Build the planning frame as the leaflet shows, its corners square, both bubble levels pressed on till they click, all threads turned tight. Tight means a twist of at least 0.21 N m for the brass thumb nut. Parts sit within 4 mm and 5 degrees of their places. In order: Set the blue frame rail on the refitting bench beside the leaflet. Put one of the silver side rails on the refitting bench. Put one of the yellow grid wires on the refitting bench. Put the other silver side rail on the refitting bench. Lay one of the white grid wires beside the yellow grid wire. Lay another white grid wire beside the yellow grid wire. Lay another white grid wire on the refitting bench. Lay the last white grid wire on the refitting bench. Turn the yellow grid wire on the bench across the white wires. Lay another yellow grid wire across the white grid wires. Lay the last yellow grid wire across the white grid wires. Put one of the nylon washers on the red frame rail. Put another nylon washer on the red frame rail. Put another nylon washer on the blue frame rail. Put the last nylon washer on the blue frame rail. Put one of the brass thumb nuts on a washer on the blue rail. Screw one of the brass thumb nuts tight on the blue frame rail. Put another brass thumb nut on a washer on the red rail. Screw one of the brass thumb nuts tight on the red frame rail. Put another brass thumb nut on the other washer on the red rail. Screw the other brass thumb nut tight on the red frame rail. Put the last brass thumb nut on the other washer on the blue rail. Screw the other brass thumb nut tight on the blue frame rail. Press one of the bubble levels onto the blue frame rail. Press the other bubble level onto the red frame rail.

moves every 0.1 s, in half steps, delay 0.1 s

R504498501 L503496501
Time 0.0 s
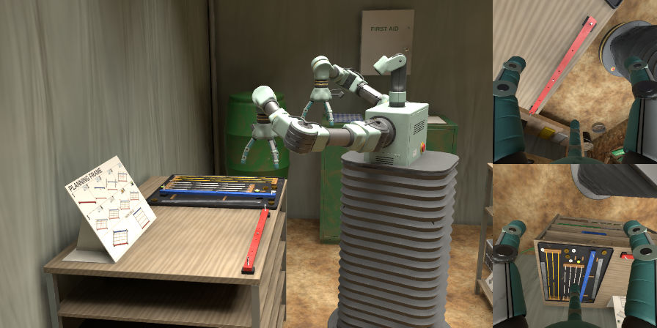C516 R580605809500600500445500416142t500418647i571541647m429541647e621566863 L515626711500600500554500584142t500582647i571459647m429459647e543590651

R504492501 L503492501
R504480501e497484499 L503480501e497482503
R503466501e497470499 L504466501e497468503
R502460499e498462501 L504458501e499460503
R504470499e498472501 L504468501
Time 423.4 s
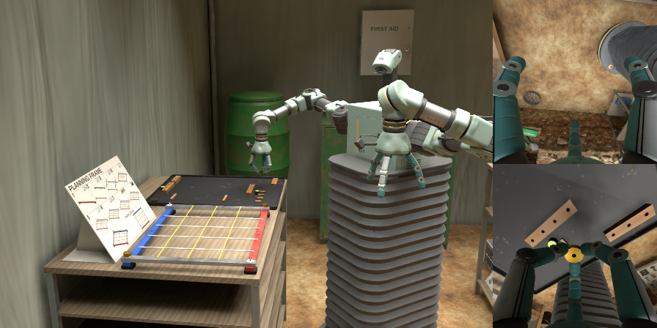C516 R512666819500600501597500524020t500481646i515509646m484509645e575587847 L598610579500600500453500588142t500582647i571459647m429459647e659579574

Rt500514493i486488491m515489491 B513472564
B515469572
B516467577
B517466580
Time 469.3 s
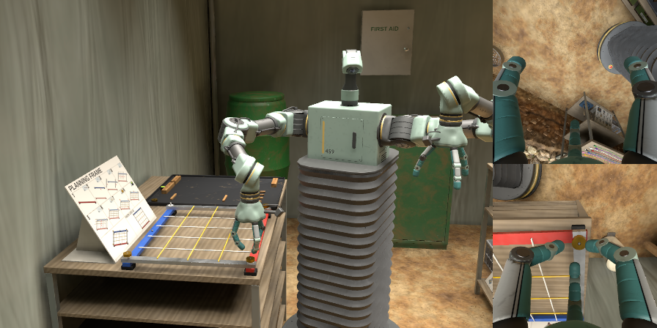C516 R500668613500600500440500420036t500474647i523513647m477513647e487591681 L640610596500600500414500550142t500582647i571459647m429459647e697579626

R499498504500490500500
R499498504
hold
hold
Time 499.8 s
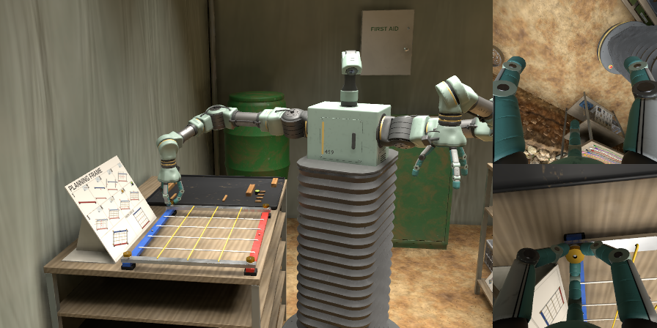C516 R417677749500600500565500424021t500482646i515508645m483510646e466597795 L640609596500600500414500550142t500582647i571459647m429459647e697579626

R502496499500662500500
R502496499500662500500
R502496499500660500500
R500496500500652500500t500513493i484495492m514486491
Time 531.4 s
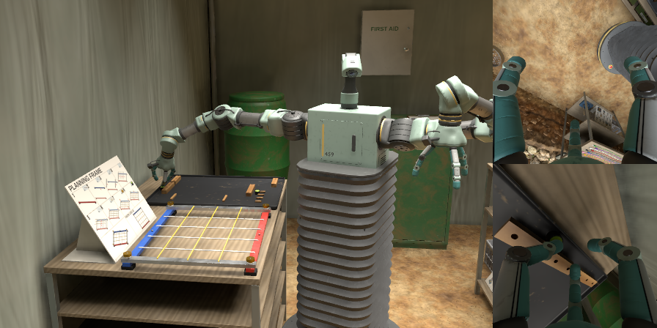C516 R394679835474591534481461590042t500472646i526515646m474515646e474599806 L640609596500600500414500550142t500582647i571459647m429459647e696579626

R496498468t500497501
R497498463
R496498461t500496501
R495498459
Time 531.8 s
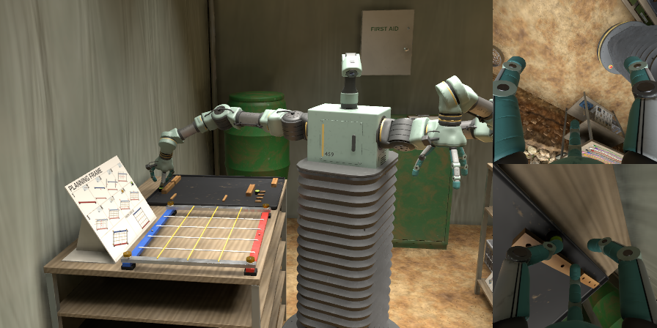C516 R393679829475591534481461590042t500472646i526515646m474515646e473598805 L640609596500600500414500550142t500582647i571459647m429459647e696579626

R495500459t500496501
R497500459t500496502
R497500459t500495502
R502500460
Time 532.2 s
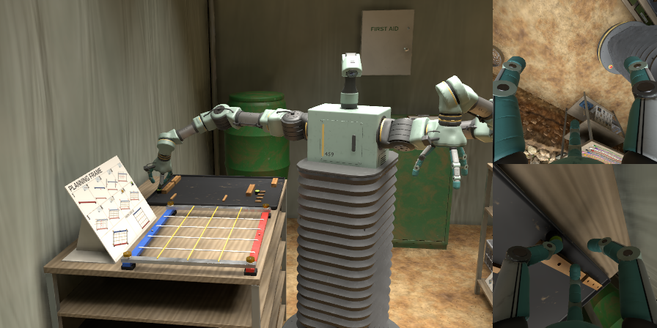C516 R392679823474591534481461590042t500472646i526515646m474515646e472598804 L640609596500600500414500550142t500582647i571459647m429459647e696579626

R507500462t500494502
R514500464
R521500468
R527500474t500493501
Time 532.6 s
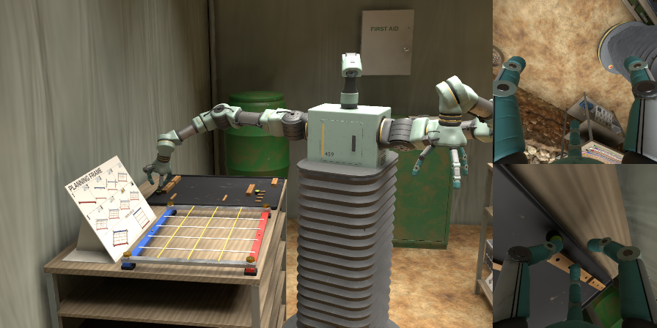C516 R393679817474591534481461590042t500472647i526515646m474515646e472597804 L640609596500600500414500550142t500582647i571459647m429459647e696579626

R534500481
R539500490e522492529
R543500497t500494502
R543502503
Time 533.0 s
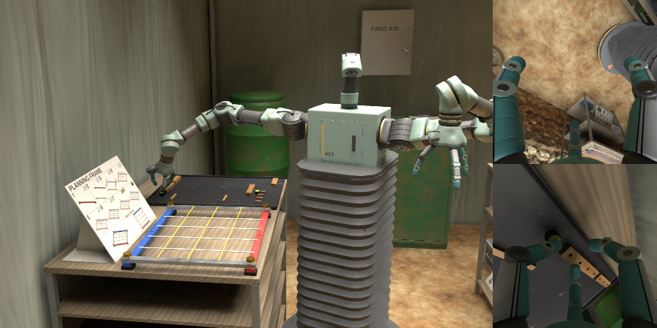C516 R398679813474591534481461590044t500470646i526515646m474515646e474595807 L640609596500600500414500550142t500582647i571459647m429459647e696579626

R541502510
R537502517
R533502525
R531502532
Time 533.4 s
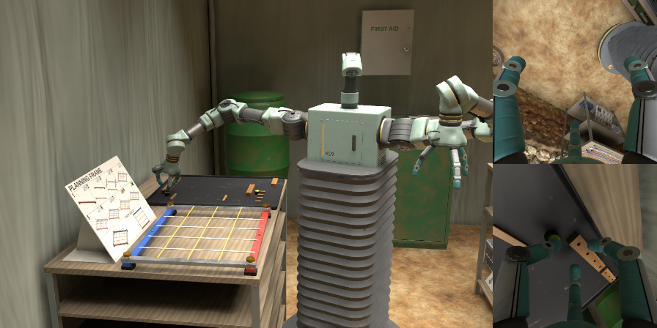C516 R404679814474591534481461590044t500469647i526515646m474515646e479594812 L640609596500600500414500550142t500582647i571459647m429459647e696579626

R530502534
R530502534t500496501
R531504532
R534504527
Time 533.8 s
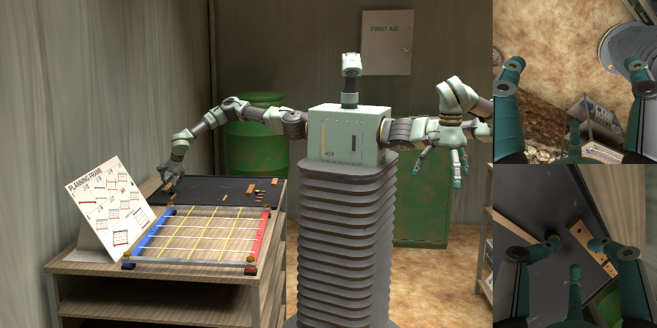C516 R409679819474591533481461590044t500469647i526515646m474515646e482592815 L640609596500600500414500550142t500582647i571459647m429459647e696579626

R537502524t500497501
R540502519
R538502515
R535502512
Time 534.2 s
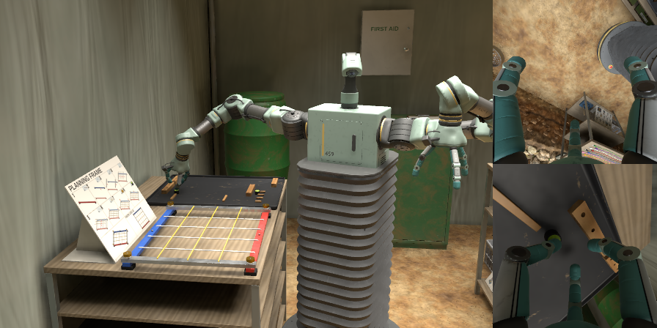C516 R414679822474591534481461590044t500469647i526515646m474515646e486590819 L640609596500600500414500550142t500582647i571459647m429459647e696579626

R529500512
R520490508e514498512
R511478507t500497501
R504464505
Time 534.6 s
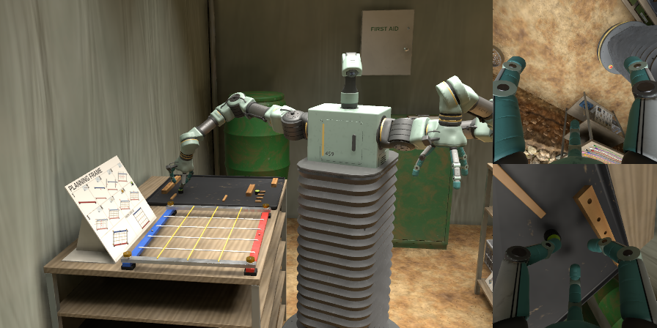C516 R418679823474591534481461590045t500468647i526515646m474515646e489588821 L640609596500600500414500550142t500582647i571459647m429459647e696579626

R503456503t500502499
R503454501t500503499
R503458501
R503470501
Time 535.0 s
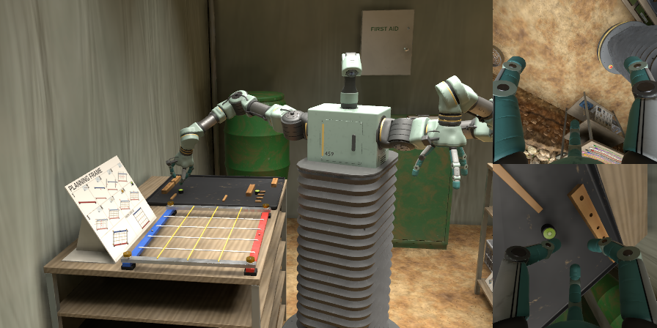C516 R418672823474591534481461590044t500469647i526515646m474515646e492585822 L640609596500600500414500550142t500582647i571459647m429459647e696579626

hold
R503492501
hold
hold
R502500493484502488500t500504500i497499500m503498500
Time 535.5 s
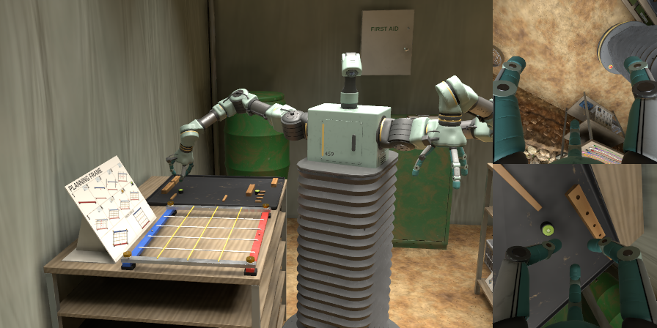C516 R418670823475591534481461590044t500470647i526515646m474515646e492584823 L640609596500600500414500550142t500582647i571459647m429459647e696579626

R503502482469504476500t500505499i496498499m504497499
R502510472453506467500t500513495i484491493m516491493e474530485
R502520468451506465500t500503499i497498499m503498499e466540479
R501528470455506471500t500510496i489493495m512493495e468546479
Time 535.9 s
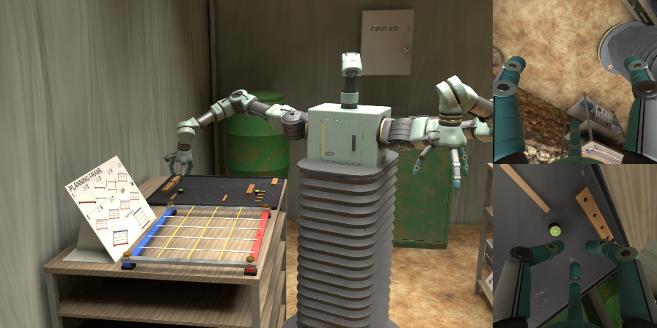C516 R419671821484596523480474595030t500476645i520511644m481511645e491585822 L640609596500600500414500550142t500582647i571459647m429459647e696579626

R503530476465504478500t500495503i507504504m493504504
R502520487479502486500
Rt500493503
hold
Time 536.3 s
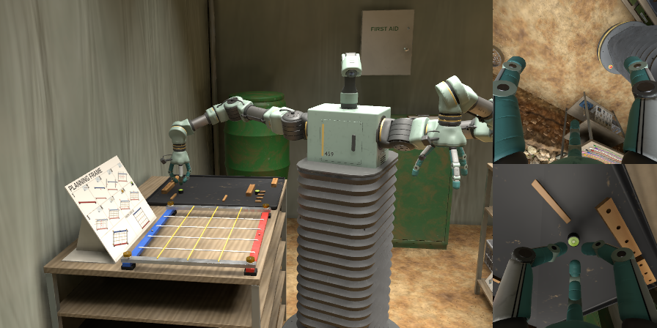C516 R419676816499600501480499598029t500477646i519511645m481511646e486592818 L639609596500600500414500550142t500582647i571459647m429459647e696579626

hold
hold
hold
R502510499
R500522500
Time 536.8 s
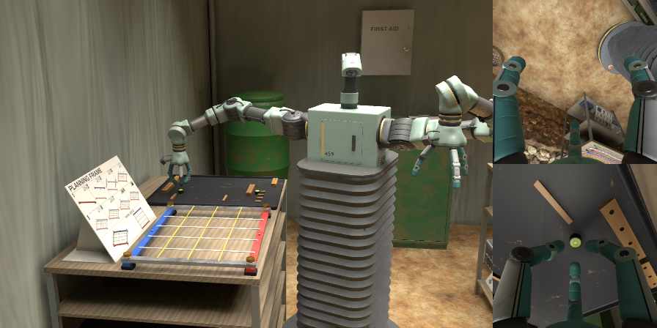C516 R419676815500600500481500598036t500474647i523513647m478513647e485592818 L640609596500600500414500550142t500582647i571459647m429459647e696579626

R500536500
R500540500
R501536502
R501528502
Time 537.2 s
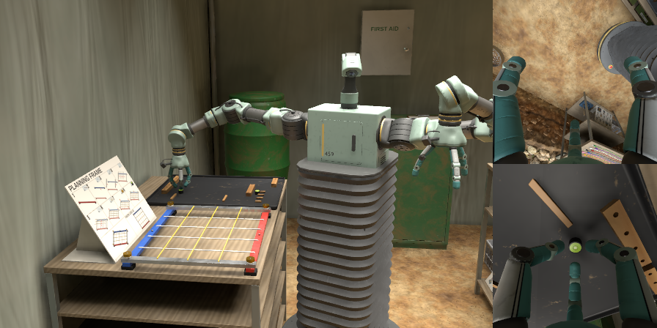C516 R419682815500600500480500598036t500474647i523513647m478513647e483595816 L640609596500600500414500550142t500582647i571459647m429459647e696579626

R503516501
hold
R502500499
R503498501t500505500i496498500m504498500
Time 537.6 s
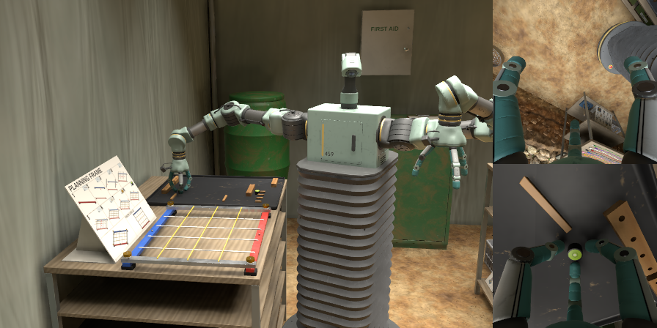C516 R419685815500600500481500598036t500474647i523513647m478513647e483596816 L640609596500600500414500550142t500582647i571459647m429459647e696579626

Rt500512500i490494500m511494500
Rt500507500i494497500m506496500
Rt500506497i491495496m509495496
Rt500513493i483490490m517490490
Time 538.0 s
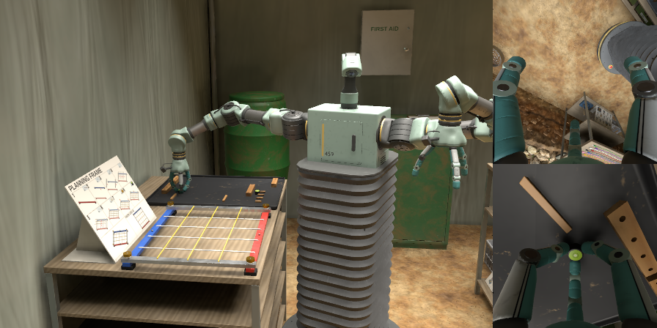C516 R419685815500600500480500598021t500482647i517509647m484510647e483596816 L640609596500600500414500550142t500582647i571459647m429459647e696579626

Rt500520489i475486484m525486483
Rt500520489i475486483m525486483
R503490501
R503480501
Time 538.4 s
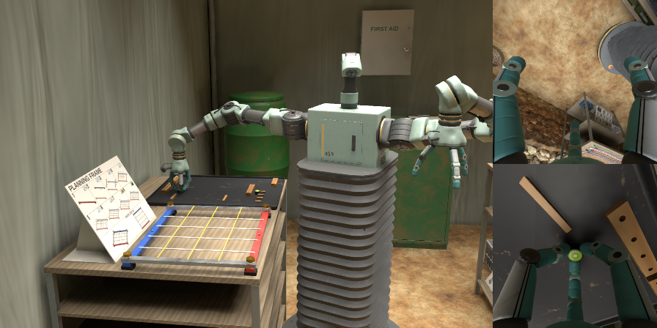C516 R419685815500600500480500598017t500484645i515508646m486508646e483596816 L640609596500600500414500550142t500582647i571459647m429459647e696579626

R503464501t500519490
R502448499
R502432499
R502424499e516472512
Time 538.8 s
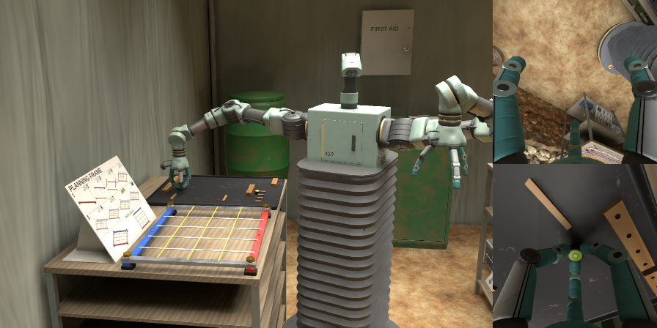C516 R419680815500600500481500598017t500484645i515508646m486509646e484593817 L640609596500600500414500550142t500582647i571459647m429459647e696579626

R502426499
R503436501
R501456502
hold
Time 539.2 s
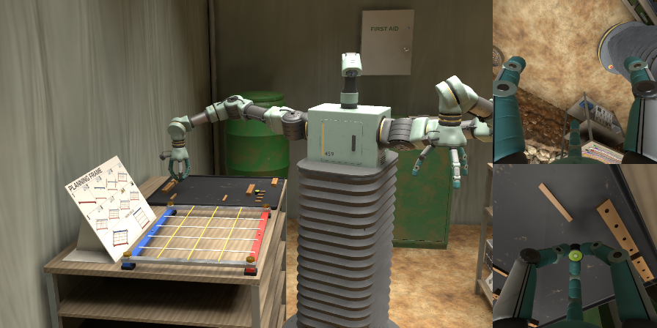C516 R419670815500600500481500598017t500484645i515508646m486509646e486590818 L640609596500600500414500550142t500582647i571459647m429459647e696579626

R503490501
hold
hold
hold
R501496477
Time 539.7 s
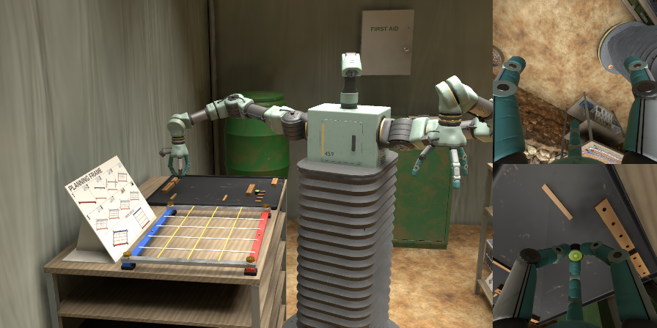C516 R419667815500600500480500598017t500484645i515508646m486509646e486588819 L640609596500600500414500550142t500582647i571459647m429459647e696579626

R498496448
R496498409
R494498384
R493498361e467508469
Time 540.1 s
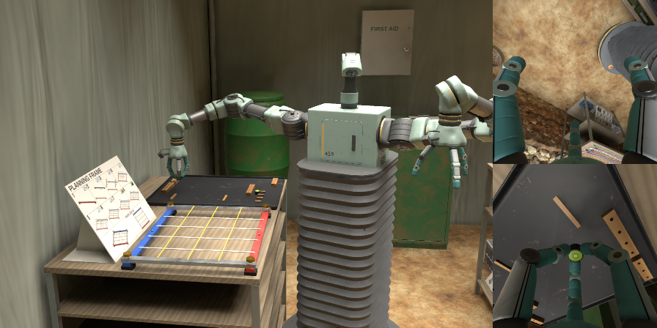C516 R418667807500600500481500598017t500484645i515508646m486509646e485588817 L640609597500600500414500550142t500582647i571459647m429459647e696579626

R492496351e460518462
R492496345
R491496343
R493498342
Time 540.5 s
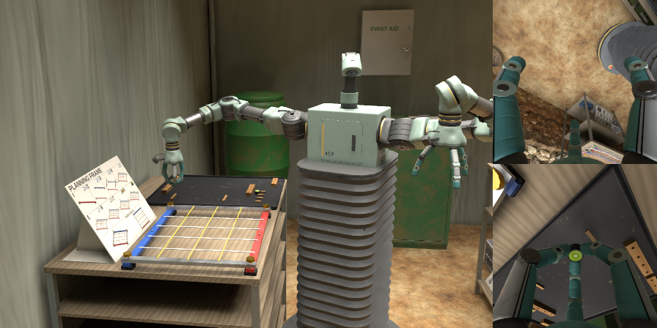C516 R416667783500600500480500598017t500484645i515508646m486509646e479590812 L640609596500600500414500550142t500582647i571459647m429459647e696579626

R493498342
R493498342
R491496343
R491496341
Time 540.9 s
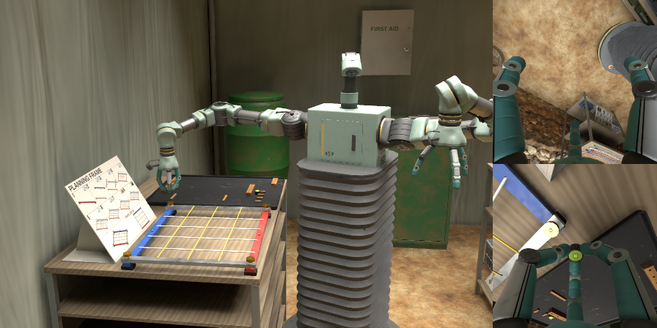C516 R414667757500600500480500598017t500484645i515508646m486509646e470594801 L640609596500600500414500550142t500582647i571459647m429459647e696579626

R491496341
R493498341
R493496342
R493496342
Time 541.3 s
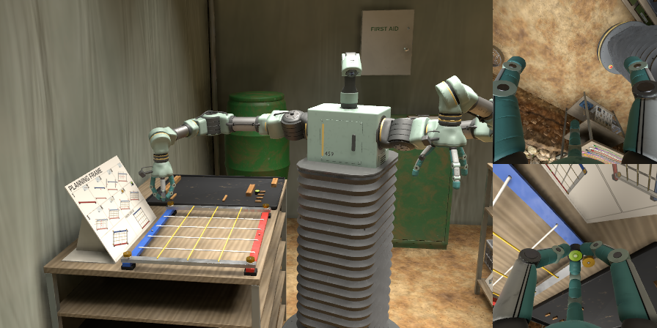C516 R412667731500600500480500598017t500484645i515508646m486509646e462602785 L640609596500600500414500550142t500582647i571459647m429459647e696579626

R491496343e468526355
R492498345
R491500349
R493506368
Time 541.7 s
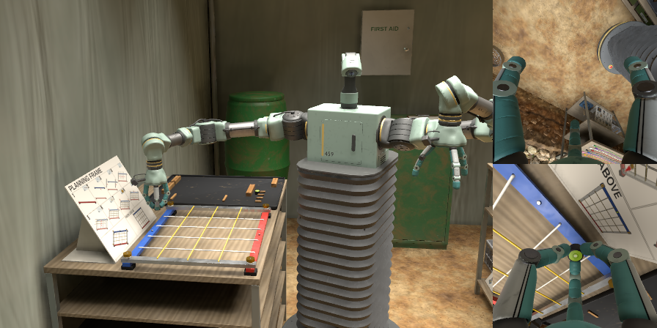C516 R410667706500600500481500598017t500484645i515508646m486509646e456607763 L640609596500600500414500550142t500582647i571459647m429459647e697579626

R496514390
R498522423
R499526452
R499520477
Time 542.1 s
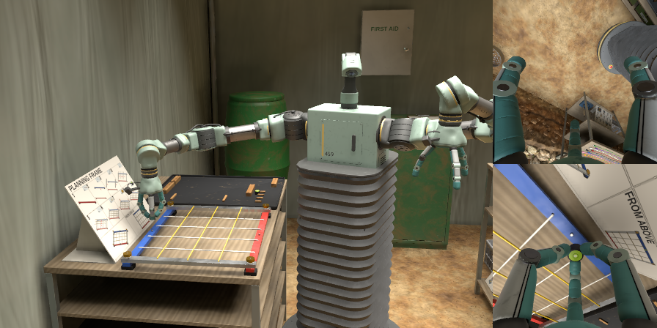C516 R409670688500600500480500598017t500484645i515508646m486509646e455609743 L640610596500600500414500550142t500582647i571459647m429459647e697579626

hold
hold
R503498501
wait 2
R501504504
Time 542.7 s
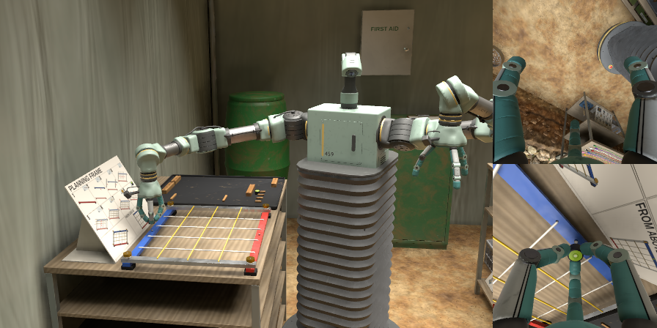C516 R409672686500600500480500598017t500484645i515508646m486509646e456610739 L640609596500600500414500550142t500582647i571459647m429459647e697579626

R501512504
R501520504
R501524502
R501524502
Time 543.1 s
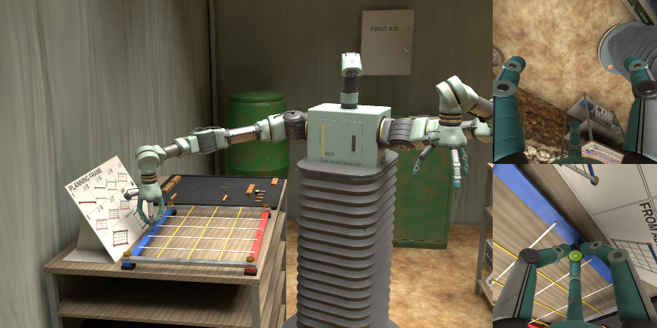C516 R409675686500600500481500598017t500484645i515508646m486509646e456611739 L640609596500600500414500550142t500582647i571459647m429459647e697579626

R501524502
R503520501
R503516501
R503510501
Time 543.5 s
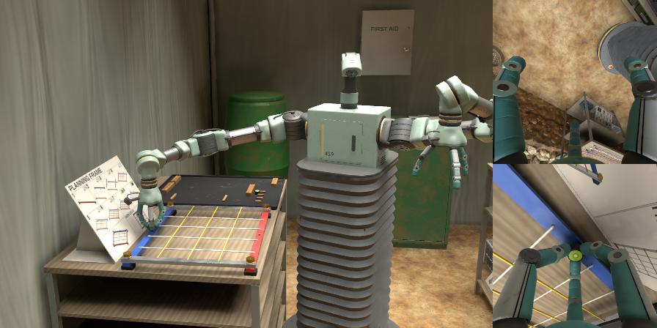C516 R409679686500600500481500598017t500484645i515508646m486509646e457613738 L640609596500600500414500550142t500582647i571459647m429459647e697579626

R503506501
hold
hold
hold
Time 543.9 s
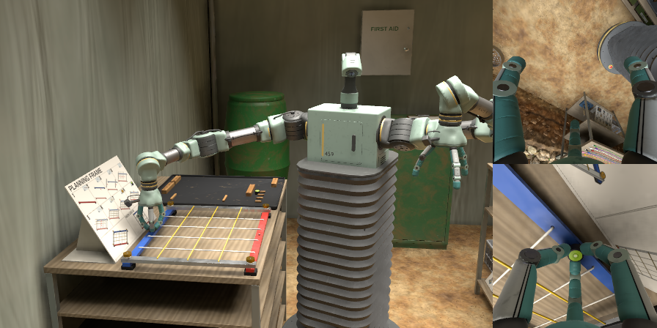C516 R409680686500600500481500598017t500484645i515508646m486509646e457614738 L640609596500600500414500550142t500582647i571459647m429459647e697579626

R501502502t500522487i471483478m528483479
R501506502t500532477i461477462m538477463
R501510502t500533476i460477460m539476461
R503514501
R501520502
R501524502
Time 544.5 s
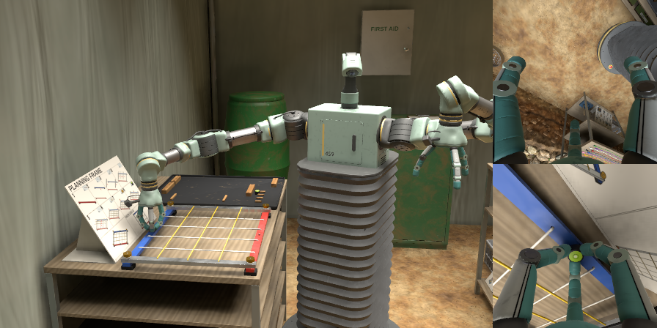C516 R409681686500600500481500598016t500485645i514509645m486508645e457615738 L640609596500600500414500550142t500582647i571459647m429459647e697579626

R501526504
R501530504i460476462m540477461
hold
hold
